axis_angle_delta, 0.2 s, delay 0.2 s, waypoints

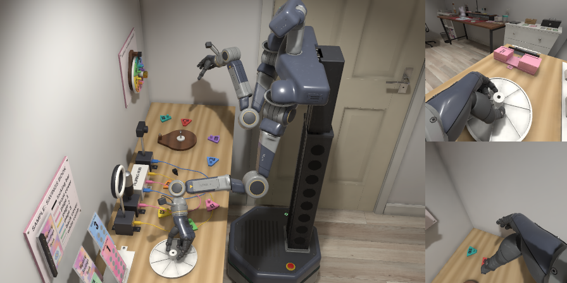R 435 -303 1105, 64 5 -77, 9 -100 0, 96, tips 15 -12 123, 21 106 124, 4 106 125, -13 107 122, -28 104 102. L 450 578 829, 38 48 -79, 79 -61 0, 24, tips 15 -20 124, 15 -74 125, 6 -43 74, -10 -40 66, -21 -39 60. Base. Camera 242 1578 2148, 5 -79 -62, -100 -7 1

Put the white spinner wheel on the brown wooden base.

right position: -0.1 0.1 0.0; rotation: 0.13 0.44 -0.89 0.8
left position: -0.1 -0.1 0.1; rotation: -0.09 0.33 -0.94 0.7; gripper: 1.2; thumb: 0.0 -0.9 0.1; index: -0.1 0.8 0.0; middle: 0.0 0.0 0.0; ring: 0.0 -0.1 0.0; little: 0.1 0.1 -0.1
base: 0.0 0.0 0.0
